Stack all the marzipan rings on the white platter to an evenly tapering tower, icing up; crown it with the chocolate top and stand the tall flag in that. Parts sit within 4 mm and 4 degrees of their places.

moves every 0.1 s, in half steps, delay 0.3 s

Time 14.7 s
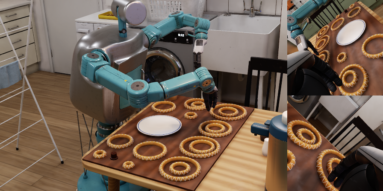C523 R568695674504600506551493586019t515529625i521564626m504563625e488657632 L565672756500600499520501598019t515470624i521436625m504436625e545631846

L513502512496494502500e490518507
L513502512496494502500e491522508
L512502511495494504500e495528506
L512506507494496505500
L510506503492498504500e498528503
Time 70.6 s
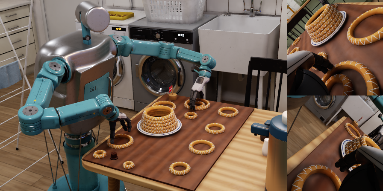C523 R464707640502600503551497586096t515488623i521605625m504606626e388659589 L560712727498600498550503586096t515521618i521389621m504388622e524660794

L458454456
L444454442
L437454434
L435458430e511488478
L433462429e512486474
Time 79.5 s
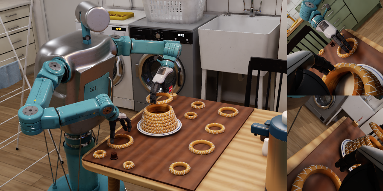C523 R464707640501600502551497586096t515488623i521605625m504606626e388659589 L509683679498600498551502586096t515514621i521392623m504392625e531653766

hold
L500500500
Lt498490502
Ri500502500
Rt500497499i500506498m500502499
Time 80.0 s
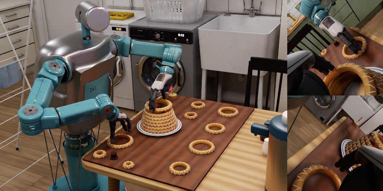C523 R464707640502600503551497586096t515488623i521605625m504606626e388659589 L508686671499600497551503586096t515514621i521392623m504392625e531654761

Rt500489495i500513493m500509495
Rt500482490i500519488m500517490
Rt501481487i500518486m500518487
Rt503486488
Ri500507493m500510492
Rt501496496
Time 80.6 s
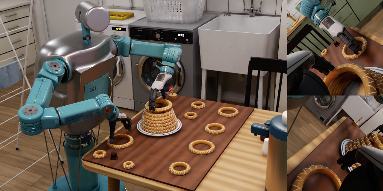C523 R464707640502600503551497586096t515474616i521620616m504618619e388659589 L508686671499600497551503586096t514515621i521393623m504393625e531654761

Rt497499498
R500502500t497502501i500498502m500496503 L500500500
R500512500t498508507i500492507m500490508 L500506500
R500522500t500512510i500489510m500487510 L499510502
R500524500t500511508i500488509m500488509 L499512502t500490502
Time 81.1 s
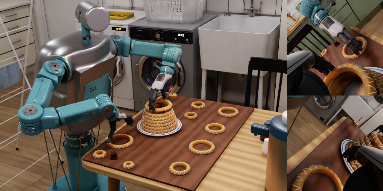C523 R464707640502600503551497586096t516464607i521629607m504630609e388659589 L508686671499600497551503586096t514515621i521393623m504392625e531654761

R500520500t500508505i500494504m500494504 L500510500
R500512500t500505503i500494504m500496503
Rt500504502m500498501
Rt500497499i500498501m500498501
Rt500499499i500494503m500497501
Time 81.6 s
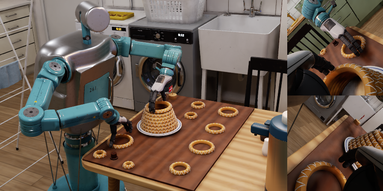C523 R464712640501600503551497586096t515477617i521617618m504616620e388661590 L508688671499600497551503586096t515515621i521393623m504393625e531655761

Rt500498499i500497502m500497502 Lt500492501i500509502m500506501
Rt500504502i500496503m500495503 Lt500497501i500503501m500502501
Rt500504503i500495503m500495503 Lt500501500i500499500m500499500
Rt500504502i500493503m500495502 Lt500501499i500499499m500499499
Rt500505503i500493503m500495501 Lt500501499i500499499m500498499
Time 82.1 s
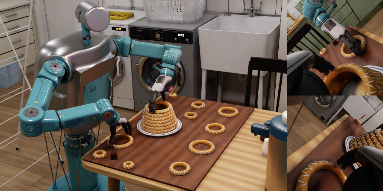C523 R464712640502600503551497586096t515478618i521611621m504612623e388661590 L508688671499600497551503586096t515515621i521392623m504392625e531655761

Rt500506503i500495502m500495501 Lt500502498i500498498m500498498
Ri500501500m500496501 Lt499505498i500493496m500493496
Rt500502501m500495500 Lt503508496i500492495m500492494
R498502499t500506502i500498501m500499500 Lt500505497
Rt500512503i500493502m500498500 Lt498502498
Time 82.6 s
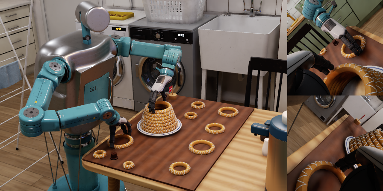C523 R464712640502600503551497586096t515484621i521604625m504604625e388661590 L508688671499600497551503586096t515518619i521390621m504390623e531655761

Rt500519505i500489503m500495501 Lt499500499
Rt500520505i500487503m500493501
L500498500
R502500501 L502478501
R500496500 L510460503500496500500
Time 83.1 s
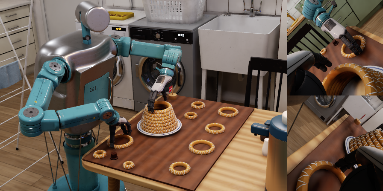C523 R464712639502600502551497586096t515486622i521604625m504603625e388661590 L508688671499600497551503586096t515524616i522382617m504382618e531655761

R500490500m500494500 L543464513500486500500
R500482500 L577482524500478500500e505482536
R502468501 L595500530500474500500e502490544
R505454504 L600514531500472500500e499500542
R516434512 L600524531500470500500e497506538
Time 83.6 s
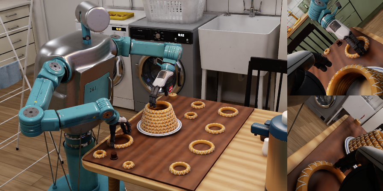C523 R464711640502600503551497586096t515487623i521603625m504602626e388661589 L514682673499600497545503589096t516524616i522382617m504382618e532651765

R529420522 L600530531500470500500e497508533
R544418531 L600530531501470498500
R557424538 L598532529501470498500
R566434545e595484507 L597534531500472500500
R574444551e602480515 L595536530498472499500
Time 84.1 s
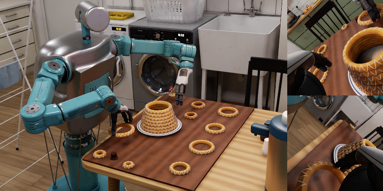C523 R468695643502600502551497586096t515487623i521603625m504602625e397657588 L541687682499600497519503598096t516524616i521382617m504382618e531653774

R577454554 L597536528500470497500
R580462556 L597538528501470498500
R582472557 L595536530501472498500
R582484557 L594536529500472497500
R576500553 L586534525498474499500
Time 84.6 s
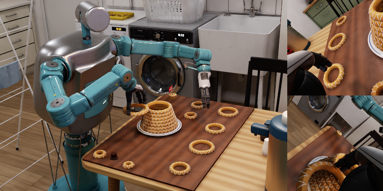C523 R487679656501600502551497586096t515487623i521603625m504602625e425653594 L567696690500600497492503600096t516524616i521382617m504382618e530655775

R565514544 L574532521500476500500
R542526527 L558524516501484498500
R522532514t501517504i499488503 L540516510500492497500
R509522504e500506503 L520508503
R502508501
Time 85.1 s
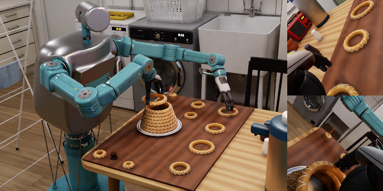C523 R507678670501600502551498586096t515487623i521603625m504602625e443652606 L590706698500600497469503595096t516524616i521382617m504382618e531658768

hold
L500500500
Lt499499502i500502502m500502502
R500506500 Lt500492505i500508505m500508505
R499514502 Lt500489507i500512507m500511507
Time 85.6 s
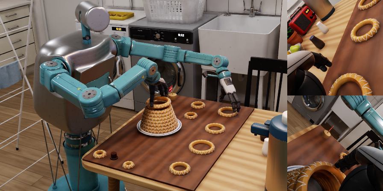C523 R508682671501600503551497586096t515487623i521602625m504602625e443653606 L594707699501600497467503594096t516524616i521382617m504382618e530658765

R497514500 Lt500489505i500507504m500510505
R498510499 Li500505503m500505503
Lt500497501i500501501m500499500
R502502501 Lt500494502i500505501m500500499
Lt500500501i500502501m500501501
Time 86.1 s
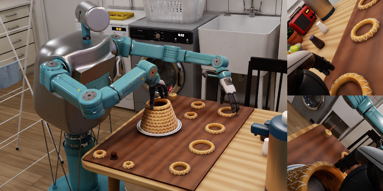C523 R508684671502600503551497586096t515487623i521602625m504602625e443654606 L594707699501600497467503594096t515513623i521392623m504393625e530658765

R500500500 Lt500496501i500505502m500505502
Rt500513503i499492502m501496501 Lt500502499i500498499m500501501
Rt500504501i500497501m500499500 Lt500501500m500501500
R500498500t500499500i500501500m500501500 Li500497499
Rt500499500i500501500m500501500
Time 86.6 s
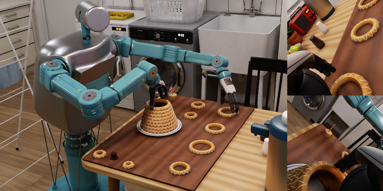C523 R508685671501600503551497586096t515487623i521602625m504602625e443655606 L594707699501600497467503594096t515510624i521398625m504395626e530658765

R500494500t500499499i500502499m500502500
R502480497500502500500t500498499i500503499m500503500
R510470487500506500500t500496497i500507496m500508497
R527484465500516500500t500496497i500508496m500510496
R544508443500528500500t500498498i500506496m500508496
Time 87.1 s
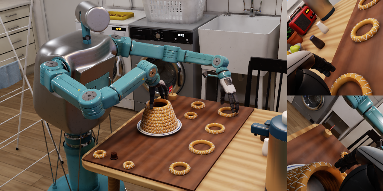C523 R508683671502600503551497586096t515483621i521604625m504604625e443654606 L594707699501600497467503594096t515511623i521395624m504395626e530658765

R552524432500536500500
R554530433500536500500i500505496
R554534433500536500500i500505497e497504498
R551536433498536499500
R551536433498536499500
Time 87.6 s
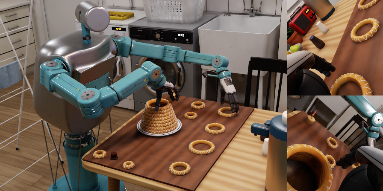C523 R520684657502600502571497570096t515481620i521611622m504614621e442653605 L594707699501600497467503594096t515511623i521395624m504395626e530658765

R552536434500536497500
R551538436500536497500
R550540435500536500500
R550540435500536500500
R551540436498534499500
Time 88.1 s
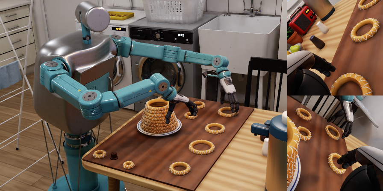C523 R534694639503600502590497543096t515480619i521613620m504614621e443656607 L594707699501600497467503594096t515511623i521395624m504395626e530658766

R549538439498534499500
R544534445498532499500
R535528457498522499500
R527520468498512499500
R515510484
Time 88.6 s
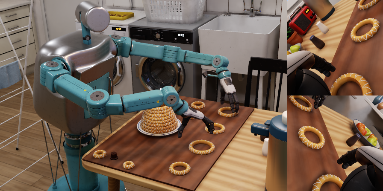C523 R547704623503600501599497513096t515480619i521613620m504614621e450658614 L594707699501600497467503594096t515511623i521395624m504395626e531658766

R506502495
hold
hold
R498512499t500502501i500496502m500497501
R498522496t500501500i500497501m500499500
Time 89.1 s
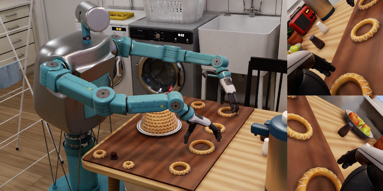C523 R551707618503600501600497507096t515480619i521613620m504614621e454658619 L594707699501600497467503594096t515511623i521395624m504395626e530658766

R500526497t500506502i500494502m500498500
R500522500t500503502i500498501m500497502
R499514502t500504501i500498501m500499500
R500504500t500508502i500494502m500497501
Rt500499500i500501500m500501500
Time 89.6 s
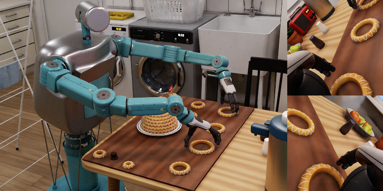C523 R551712618503600500600497507096t515484620i521608622m504612622e454660619 L594707699501600497467503594096t515511623i521395624m504395626e530658766

Rt500502501i500499500m500499501
Rt500495499i501503499m500500501
Rt500501502i500498502m500496503
Ri500499501
Rt500503502i500497502m500495502
Rt500505502i500497502m500494501
